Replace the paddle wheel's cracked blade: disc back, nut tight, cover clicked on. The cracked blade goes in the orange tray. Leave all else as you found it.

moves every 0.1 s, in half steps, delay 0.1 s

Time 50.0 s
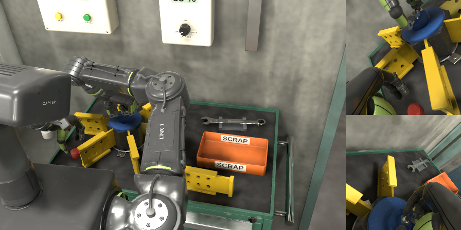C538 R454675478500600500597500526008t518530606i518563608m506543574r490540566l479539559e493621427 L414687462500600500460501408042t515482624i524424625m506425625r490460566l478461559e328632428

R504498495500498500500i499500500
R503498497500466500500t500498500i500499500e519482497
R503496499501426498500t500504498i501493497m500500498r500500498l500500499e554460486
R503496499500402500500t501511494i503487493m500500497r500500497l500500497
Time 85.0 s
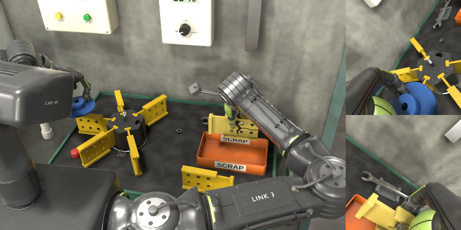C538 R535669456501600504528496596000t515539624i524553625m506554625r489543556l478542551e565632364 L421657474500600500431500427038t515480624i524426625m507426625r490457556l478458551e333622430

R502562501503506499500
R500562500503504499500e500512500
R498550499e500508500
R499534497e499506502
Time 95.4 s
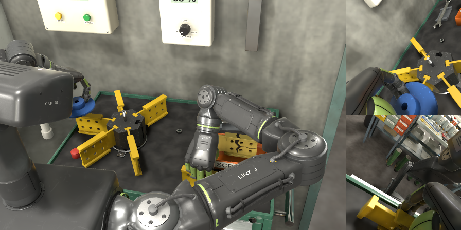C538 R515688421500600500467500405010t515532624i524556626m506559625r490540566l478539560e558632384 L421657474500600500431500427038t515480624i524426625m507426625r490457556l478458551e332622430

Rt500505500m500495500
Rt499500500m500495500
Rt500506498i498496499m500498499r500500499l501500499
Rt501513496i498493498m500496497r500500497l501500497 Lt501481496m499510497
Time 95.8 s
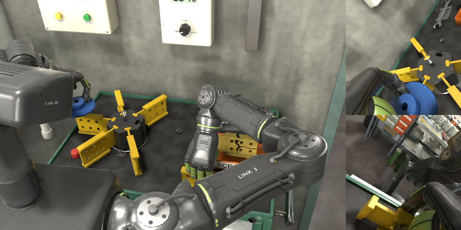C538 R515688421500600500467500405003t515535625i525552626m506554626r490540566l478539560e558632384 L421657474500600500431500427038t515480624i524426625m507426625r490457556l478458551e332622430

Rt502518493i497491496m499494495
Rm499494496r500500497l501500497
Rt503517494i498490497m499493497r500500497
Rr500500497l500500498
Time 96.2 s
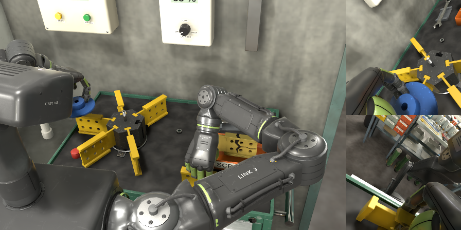C538 R515688421500600500467500405000t514537624i523551625m506553624r490540563l479539557e558632384 L421657474500600500431500427038t515480624i524426625m506426625r490457556l478458551e332622430

Ri497490496r500500497l500500498
R499494497
R499484497r500501497l500501498
R499470497
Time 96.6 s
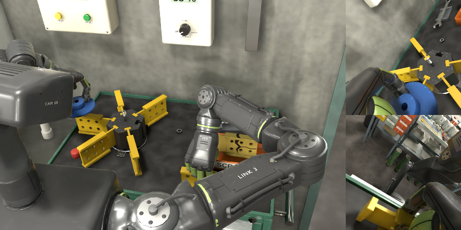C538 R515688421500600500468500405000t514537624i523551626m505553625r490540560l479540554e558632384 L421657474500600500431500427038t515480624i524426625m506426625r490457556l478458551e332622430

R496446498500502500500r500501498l500501498
R496430500500506500500
R492434508500518500500r500501498l500501498
R488452512500528500500e497480501
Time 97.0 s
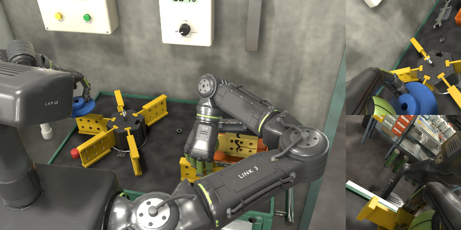C538 R514677421500600500466500406000t514537624i523551626m505553625r490541557l478541552e558629384 L421657474500600500431500427038t515480624i524426625m506426625r490457556l478458551e332622430

R487470516500534500500e497484501
R486480518500536500500r499502499e502492496
R487486516500538500500e502498496
R487486516502538501500e503498493
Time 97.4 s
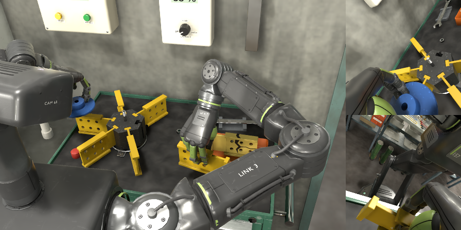C538 R512670425500600500445500417000t514537624i523551626m505553625r490542556l478542551e558626384 L421657474500600500431500427038t515480624i524426625m506426625r490457556l478458551e332621430

R485488515502538501500e503498493
R485486515502536501500e503496493
R487486516500536500500e503496493
R486486518500536500500e502498494
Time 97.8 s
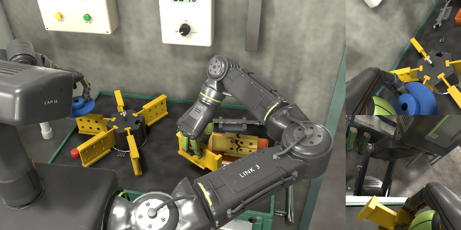C538 R509668429500600500423500436000t514537624i523551626m505553625r489543555l478542551e559625382 L421657474500600500431500427038t515480624i524426625m506426625r490457556l478458551e332621430

R486486518502538501500e503498493
R487486516502538501500e502492490
R487484516501536503500
R485486515499536502500
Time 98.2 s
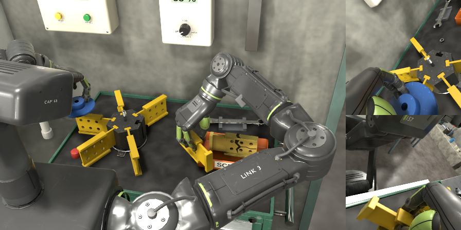C538 R506665433500600500409501460000t514537624i523551626m505553625r489543555l478542551e559624380 L421657474500600500431500427038t515480624i524426625m506426625r490457556l478458551e332621430

R486486518500538500500
R486488518502536501500
R484490517502536501500
R484492517500538500500
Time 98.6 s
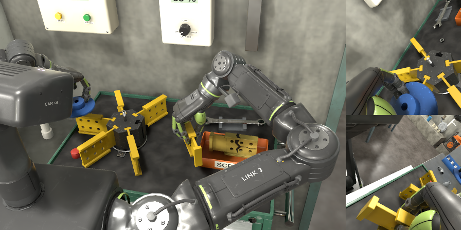C538 R503663437500600500401500486000t514537624i523551626m505553625r489543555l478542551e560624378 L421657474500600500431500427038t515480624i524426625m506426625r490457556l478458551e332622430

R484492517500538500500
R483492519502536501500
R484494521502536501500e500488496
R482496521502536501500
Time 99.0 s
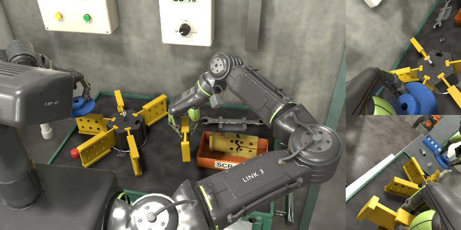C538 R500662441500600500401500514000t514537624i523551626m505553625r489543555l478542551e560623377 L421657474500600500431500427038t515480624i524426625m506426625r490457556l478458551e333622430

R483496519500536500500
R483498519500538500500
R482496521502538501500
R482496521502536501500
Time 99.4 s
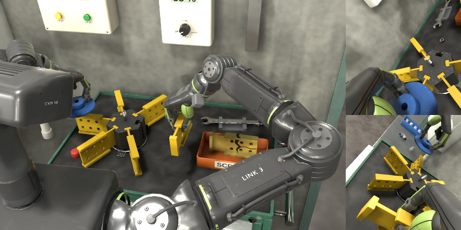C538 R497662446500600500409500541000t514537624i523551626m505553625r489543555l478542551e560621377 L421657474500600500431500427038t515480624i524426625m506426625r490457556l478458551e332622430

R482498521500536500500
R482498521500536500500e492478509
R482496521502538501500
R482498521502538501500
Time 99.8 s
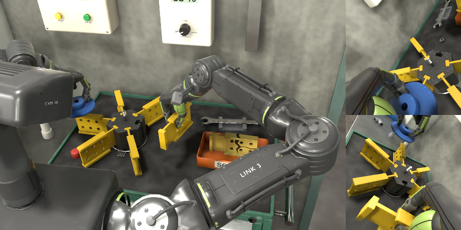C538 R493662451500600500423500564000t514537624i523551626m505553625r489543555l478542551e559617378 L421657474500600500431500427038t515480624i524426625m506426625r490457556l478458551e332621430

R482498521500538500500
R482498521500536500500
R482496521502536501500
R482498521502538501500e477472523
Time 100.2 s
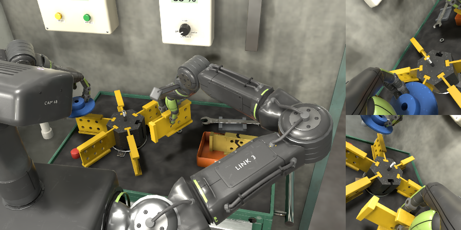C538 R490662457500600500444500583000t514537624i523551626m505553625r489543555l478542551e556613382 L421657474500600500431500427038t515480624i524426625m506426625r490457556l478458551e332621430

R482496521500538500500e474468526
R483498519500538500500e472472529
R482498521500538500500e471476531
R482498521500536500500e466478533
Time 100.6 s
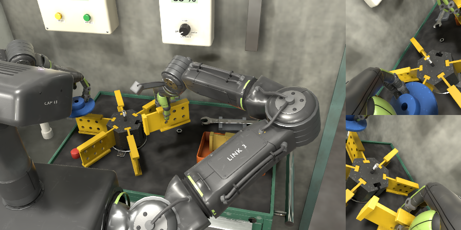C538 R486662462500600500469500595000t514537624i523551626m505553625r489543555l478542551e551607387 L420657474500600500431500427038t515480624i524426625m506426625r490457556l478458551e332621430

R482498521502536501500e464478532
R483498519502538501500
R483498519499538502500
R482498521499538502500 Lt500481496i499510498m500509498
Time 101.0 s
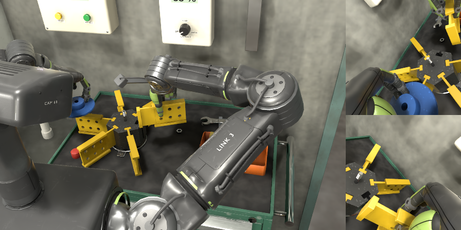C538 R483662467500600501496499600000t514537624i523551626m505553625r489543555l478542551e543602394 L420657474500600500431500427038t515480624i524426625m506426625r490457556l478458551e332622430

R482498521502536501500
R483502519503534499500
R489510510504524495500
R495516502506510492500e475492518
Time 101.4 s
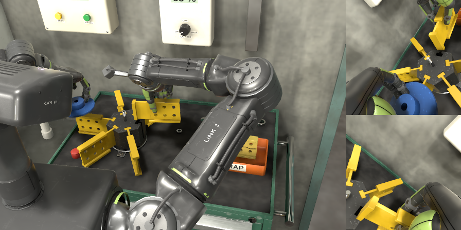C538 R479662471500600501523499597000t514537624i523551626m505553625r489543555l478542551e534599401 L420657474500600500431500427038t514480624i524426625m507426625r490457556l478458551e332621430

R499512497505502493500
hold
hold
hold
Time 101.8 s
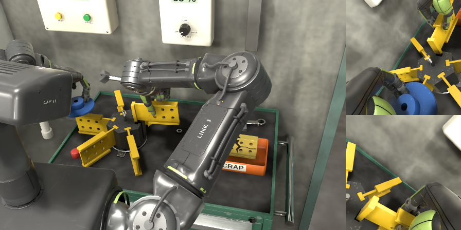C538 R478665472505600504528495596000t514537624i523551626m505553625r489543555l478542551e531598404 L420657474500600500431500427038t514480624i524426625m507426625r490457556l478458551e332621430

hold
Lt503481496m499510497
R503496497
hold
R502498496
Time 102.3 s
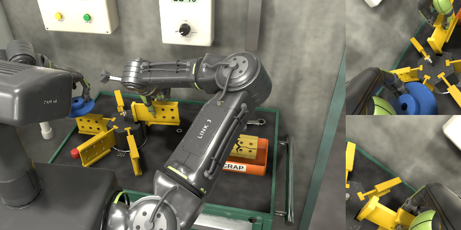C538 R479665472505600504528495596000t514537624i523551626m505553625r489543555l478542551e531598403 L420657474500600500431500427038t515480624i524426625m506426625r490457556l478458551e332621430

hold
hold
R501500498499502502500
R501504498499506502500
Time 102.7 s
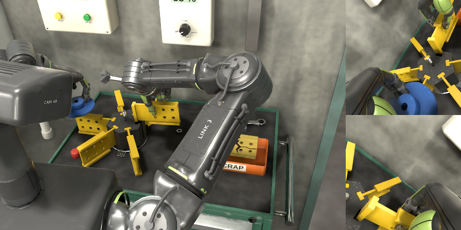C538 R479665472505600504528495596000t514537624i523551626m505553625r489543555l478542551e531598403 L420657474500600500431500427038t515480624i524426625m506426625r490457556l478458551e332621430

R499506497497506501500
R499504497497506501500
hold
hold
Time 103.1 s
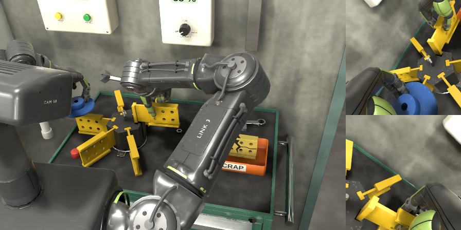C538 R479667472504600502532497595000t514537624i523551626m505553625r489543555l478542551e530599404 L420657474500600500431500427038t515480624i524426625m506426625r490457556l478458551e332621430

R502502496
R502508496
R501510498
R501508498
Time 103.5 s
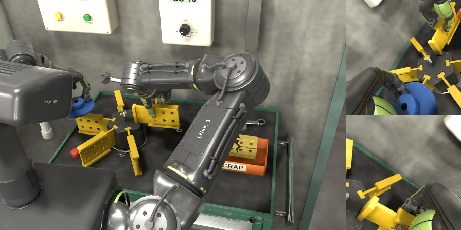C538 R479668472504600502532497595000t514537624i523551626m505553625r489543555l478542551e530599405 L420657474500600500431500427038t515480624i524426625m506426625r490457556l478458551e332621430

R501506498
R502506496
hold
hold
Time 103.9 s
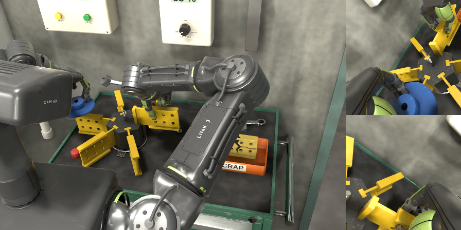C538 R479670472504600502532497595000t514537624i523551626m505553625r489543555l478542551e530600405 L420657474500600500431500427038t515480624i524426625m506426625r490457556l478458551e332621430

hold
R501506498501500498500
R501514498
R499526497 Lt501481496
R501534498
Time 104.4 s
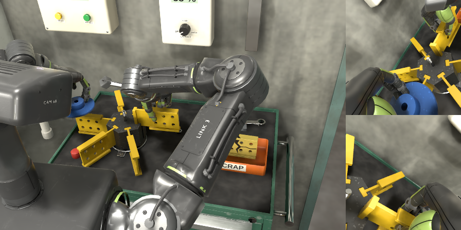C538 R479672472504600502532497595000t514537624i523551626m505553625r489543555l478542551e530601406 L420657474500600500431500427038t515480624i524426625m506426625r490457556l478458551e332621430

R502540496e493514512
R502538496
R502530496
R501522498
